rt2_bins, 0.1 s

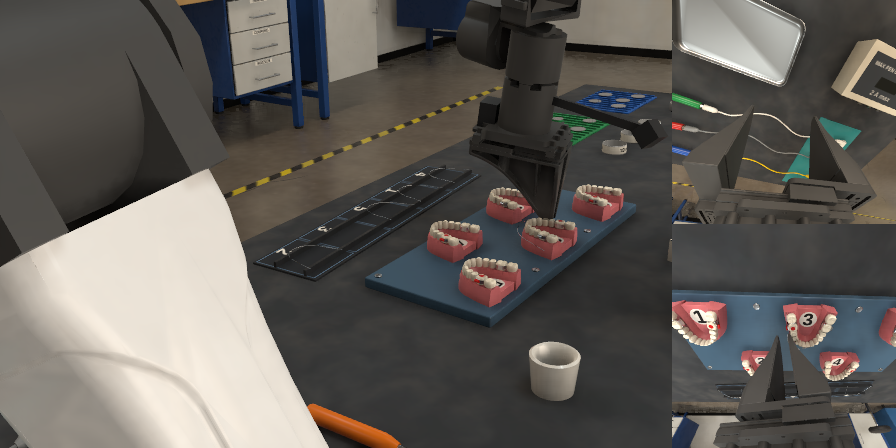R 268 -413 43, 13 -1 -99, -6 100 -2, 12. L 398 297 101, -9 0 -100, 2 100 0, 75. Camera 39 422 380, 48 -79 -38, -86 -50 -5

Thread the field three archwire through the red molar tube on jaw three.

0 128 128 128 128 128 128 204 128 128 128 128 128 128 0
